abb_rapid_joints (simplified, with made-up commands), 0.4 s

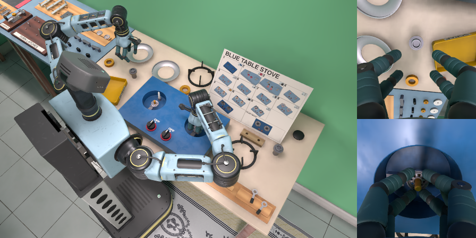R joints 96 57 -97 123 92 -86 50, 396 -175 51, 0 0 -100, 96 28 0, 9, tips 20 -9 131, 19 16 131, -19 12 131, -19 -8 130. L joints 122 71 -104 115 -74 101 -118, 403 308 166, -1 0 -100, -95 -31 1, 45, tips 19 31 131, 19 -30 131, -19 -30 131, -19 30 131. Torso joints 581. Base. Camera -67 -586 1120, 34 40 -85, 72 -69 -3
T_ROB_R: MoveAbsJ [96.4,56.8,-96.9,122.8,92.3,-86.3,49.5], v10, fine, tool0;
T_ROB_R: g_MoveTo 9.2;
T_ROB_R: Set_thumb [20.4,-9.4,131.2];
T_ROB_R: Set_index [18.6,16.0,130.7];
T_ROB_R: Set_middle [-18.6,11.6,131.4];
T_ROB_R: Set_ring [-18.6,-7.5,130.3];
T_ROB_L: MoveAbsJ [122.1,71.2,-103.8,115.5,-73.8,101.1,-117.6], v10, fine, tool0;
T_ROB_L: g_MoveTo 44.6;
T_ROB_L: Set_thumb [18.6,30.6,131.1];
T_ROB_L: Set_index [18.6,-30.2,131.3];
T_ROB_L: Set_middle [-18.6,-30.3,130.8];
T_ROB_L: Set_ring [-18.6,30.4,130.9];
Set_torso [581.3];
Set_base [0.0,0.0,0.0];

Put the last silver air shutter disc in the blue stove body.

T_ROB_R: MoveAbsJ [98.7,56.9,-94.4,122.5,95.8,-89.3,49.3], v50, fine, tool0;
T_ROB_R: g_MoveTo 39.3;
T_ROB_R: Set_thumb [19.1,-28.4,130.6];
T_ROB_R: Set_index [18.6,27.6,131.3];
T_ROB_R: Set_middle [-18.6,28.6,130.8];
T_ROB_R: Set_ring [-18.6,-27.6,131.3];
T_ROB_L: MoveAbsJ [122.1,71.2,-103.7,115.5,-73.8,101.1,-117.6], v10, fine, tool0;
T_ROB_L: g_MoveTo 45.3;
T_ROB_L: Set_index [18.6,-31.1,130.8];
T_ROB_L: Set_middle [-18.6,-30.7,130.9];
T_ROB_L: Set_ring [-18.6,29.8,131.1];
Set_base [0.0,0.1,0.0];
